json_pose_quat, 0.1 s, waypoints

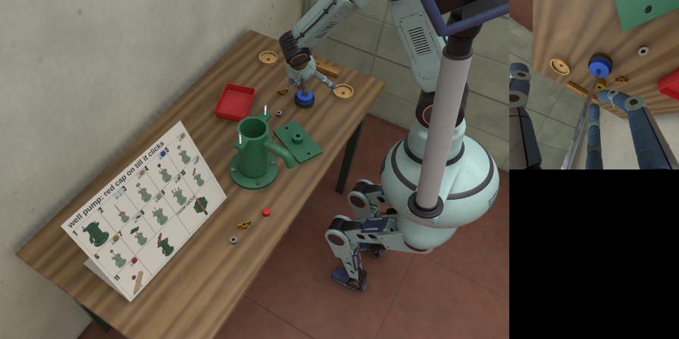R 394 -57 885, 7 -50 -86, 99 14 0, 72, tips 0 -101 137, 13 8 146, -14 8 147. Base. Camera -79 982 1897, 32 -50 -80, -84 -54 0
{"arm": {"position": [0.394, -0.057, 0.885], "rotation": [0.196, 0.633, 0.729, -0.171], "gripper": 0.072, "thumb": [0.000, -0.101, 0.137], "index": [0.013, 0.008, 0.146], "middle": [-0.014, 0.008, 0.147]}, "base": [0.000, 0.000, 0.000]}

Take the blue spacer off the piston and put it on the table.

{"arm": {"position": [0.430, -0.093, 0.845], "rotation": [0.188, 0.656, 0.709, -0.178], "middle": [-0.013, 0.008, 0.147]}}
